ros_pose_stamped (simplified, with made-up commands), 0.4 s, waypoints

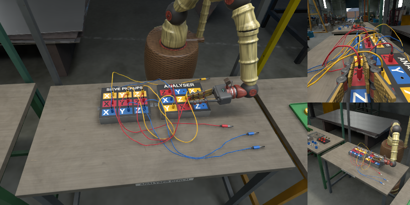R 539 6 103, 0 -98 -18, -100 0 0, 19. Base. Camera 1162 -269 809, -66 10 -75, 11 99 3
pose: {position: {x: 0.5388, y: 0.0065, z: 0.1027}, orientation: {x: 0.542, y: -0.543, z: 0.454, w: 0.453}}
gripper: {position: 0.0190}
base: {forward: 0.0000, left: 0.0000, turn_left: 0.000}

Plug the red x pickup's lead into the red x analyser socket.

pose: {position: {x: 0.5390, y: 0.0074, z: 0.1021}, orientation: {x: 0.542, y: -0.543, z: 0.454, w: 0.453}}
gripper: {position: 0.0070}
base: {forward: 0.0000, left: 0.0002, turn_left: 0.000}
